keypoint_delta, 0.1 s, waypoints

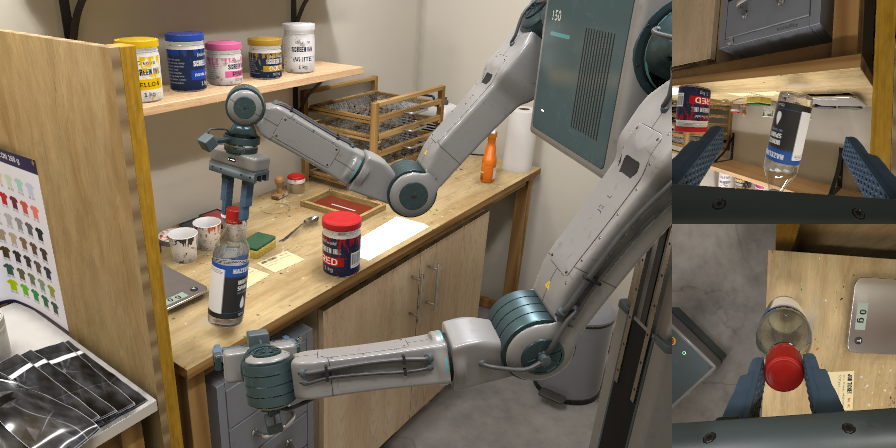R -195 442 1095, -13 99 -9, -85 -7 53, 33. L -139 599 864, -25 37 90, -96 -2 -26, 107. Camera 1511, 0 39 92, 100 -1 0

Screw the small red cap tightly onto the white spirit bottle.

R505500592467498524527502494 L501500498500499501501499501
